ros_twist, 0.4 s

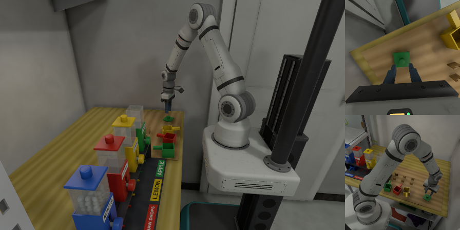R 371 -348 82, 0 1 -100, 30 95 1, 34. Base. Camera 275 688 549, 6 -90 -43, -100 -8 2

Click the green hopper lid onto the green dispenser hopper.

twist: {linear: {x: 0.000, y: 0.000, z: -0.006}, angular: {x: 0.00, y: 0.00, z: 0.00}}
gripper: {position: 0.034}
cmd_vel: {linear: {x: 0.000, y: 0.000}, angular: {z: 0.000}}
